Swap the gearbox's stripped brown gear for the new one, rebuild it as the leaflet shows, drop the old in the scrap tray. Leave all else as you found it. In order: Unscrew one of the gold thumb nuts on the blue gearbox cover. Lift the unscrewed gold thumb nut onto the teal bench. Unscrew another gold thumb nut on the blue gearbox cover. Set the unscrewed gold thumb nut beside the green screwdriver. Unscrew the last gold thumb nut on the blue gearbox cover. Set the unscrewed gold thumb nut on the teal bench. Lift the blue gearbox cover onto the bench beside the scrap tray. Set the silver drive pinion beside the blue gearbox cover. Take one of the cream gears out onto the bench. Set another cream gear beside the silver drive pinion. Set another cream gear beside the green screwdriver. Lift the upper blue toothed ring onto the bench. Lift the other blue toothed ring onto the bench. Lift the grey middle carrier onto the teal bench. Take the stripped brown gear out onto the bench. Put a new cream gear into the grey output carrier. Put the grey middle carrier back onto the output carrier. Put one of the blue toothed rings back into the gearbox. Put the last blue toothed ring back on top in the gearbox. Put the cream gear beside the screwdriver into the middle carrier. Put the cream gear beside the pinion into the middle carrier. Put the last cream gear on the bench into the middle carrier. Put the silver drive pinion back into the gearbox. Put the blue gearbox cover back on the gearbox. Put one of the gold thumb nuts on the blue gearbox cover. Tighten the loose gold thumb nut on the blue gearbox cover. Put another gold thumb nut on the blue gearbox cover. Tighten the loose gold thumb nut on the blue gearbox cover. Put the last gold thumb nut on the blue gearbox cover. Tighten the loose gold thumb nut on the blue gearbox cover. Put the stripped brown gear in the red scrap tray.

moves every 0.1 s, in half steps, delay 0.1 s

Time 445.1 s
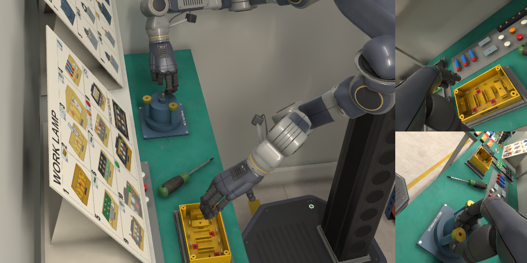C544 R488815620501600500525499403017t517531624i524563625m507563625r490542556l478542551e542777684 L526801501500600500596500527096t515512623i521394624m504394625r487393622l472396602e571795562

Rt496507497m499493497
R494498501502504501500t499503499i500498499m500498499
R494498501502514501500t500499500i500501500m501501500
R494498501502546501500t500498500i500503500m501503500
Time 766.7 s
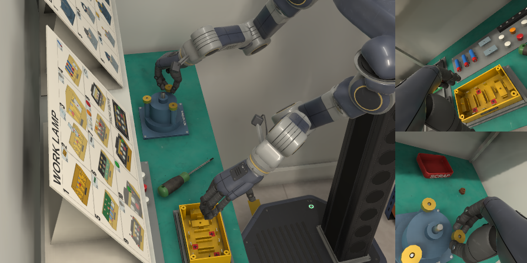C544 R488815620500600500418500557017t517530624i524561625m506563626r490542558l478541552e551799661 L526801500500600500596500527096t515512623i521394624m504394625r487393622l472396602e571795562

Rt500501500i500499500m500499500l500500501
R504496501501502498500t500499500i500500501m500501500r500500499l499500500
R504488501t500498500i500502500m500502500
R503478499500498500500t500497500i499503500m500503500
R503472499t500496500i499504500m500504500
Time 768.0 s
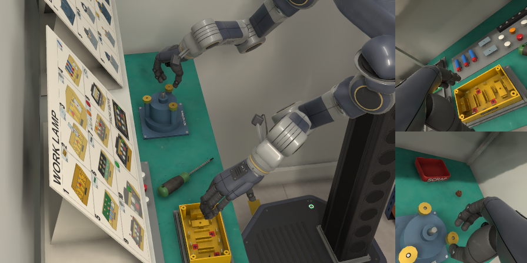C544 R488809620500600500418500557031t515524624i524570625m506570626r490540565l478540557e547797661 L526801501500600500596500527096t515512623i521394624m504394625r487393622l472396602e571794562

Rt499473501i494528501m499477470r500500501
Rt500469498i493529497m500480460
Rt501477497i494519496m501489467r500500502l500500501
hold
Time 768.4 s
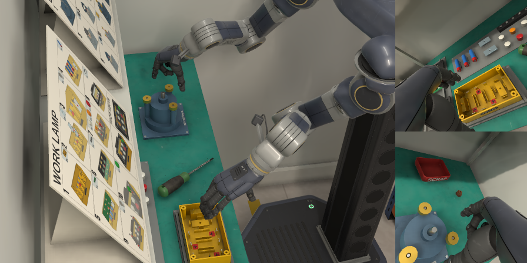C544 R488809620500600500418500557062t515495625i517599626m505545589r490540565l479540559e547798661 L526801501500600500596500527096t515512623i521394624m504394625r487393622l472396602e571794562

Rm500498493
Rm500500495
R502498501t500503501i500496501m500501496
R497494505500498500500t500512501i500489501
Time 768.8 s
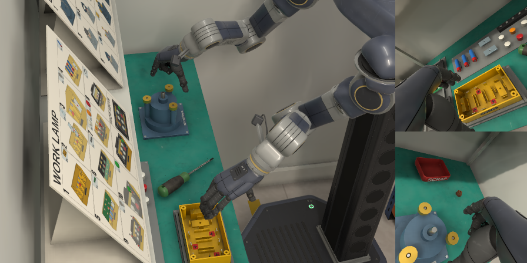C544 R488809620500600500418500557071t515488623i515605624m506543576r490540566l479540559e547798661 L526801501500600500596500527096t515512623i521394624m504394625r487393622l472396602e571794562

R489490509500494500500t500516501i500489501
R479494517500490500500i500487500
R470500523500488500500t500510500i500487500
R466506526500488500500t500514500i500487500
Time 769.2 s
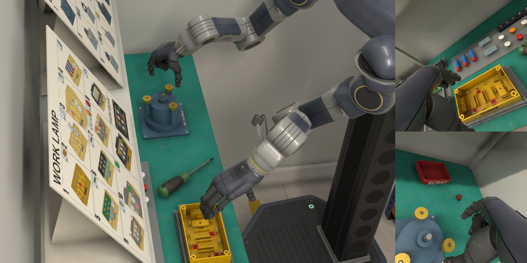C544 R484808622501600500415501553048t515504624i515590625m506544574r490540566l479540559e546797663 L526801500500600500596500527096t515512623i521394624m504394625r487393622l472396602e571794562

R466508526500488500500t500515500i500487500
R465510527501488503500t500512500i500488500e504490522
R462512528501486503500t500509500i500488500
R453516534500482500500t500508500i500490500
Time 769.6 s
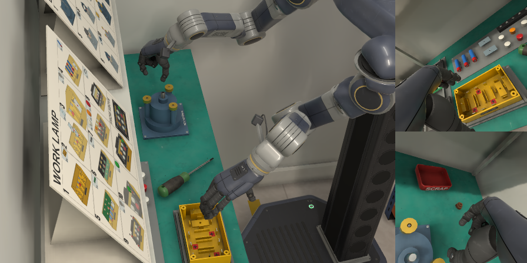C544 R476811628500600500410500544025t515519624i515574625m506544574r490540566l479540559e548795667 L526801501500600500596500527096t515512623i521394624m504394625r487393622l472396602e571795562

R442518541500480500500t500507500i500496500
R436520546499478502500t500503500i500497500
R437522547499478502500t500500499
R445518540499480502500t500508498i501490498m500500499r500500499l500500499
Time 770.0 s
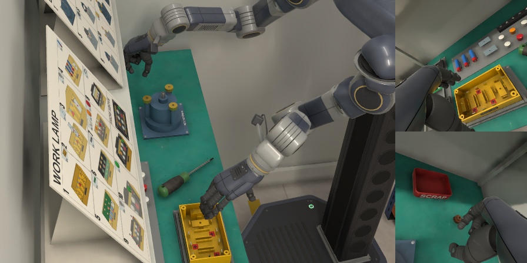C544 R463815637501600500405501530015t515526625i516568625m506543574r490540566l479540559e548793671 L526801501500600500596500527096t515512623i521394624m504394625r487393622l472396602e571795562

R453516534501484503500t500502500i500499500m500500501r499500500l500499500e491482518
R458514530501486503500t500508498i500493498m500500499r500500499
R462516528499486502500t500498501i499504501m500500501r500500501
R465518524499486502500
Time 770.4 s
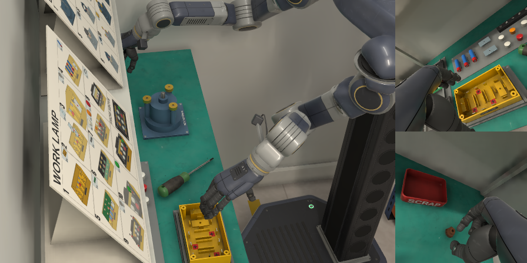C544 R452819645501600500402500518007t515531623i516562624m506543574r490540566l478539559e546789675 L526801501500600500596500527096t515512623i521394624m504394625r487393622l472396602e571795562

R468520522502488501500
R478520514502490501500
R490520508499494502500
R498512503
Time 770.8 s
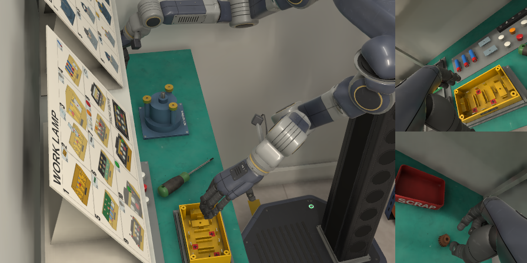C544 R445824649500600500400500509012t515528624i515566625m506543575r490540566l478539559e544787676 L526801501500600500596500527096t515512623i521394624m504394625r487393622l472396602e571795562

R502502501
hold
hold
R502512497
R502526497
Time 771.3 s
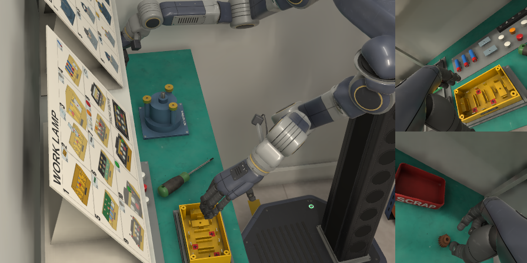C544 R445825650500600500400500509012t515528624i515566625m506543575r490540566l478539559e544787676 L526801501500600500596500527096t515512623i521394624m504394625r487393622l472396602e571795562

R502532497500498500500
R504530498
R504528498
R503524499e501502498
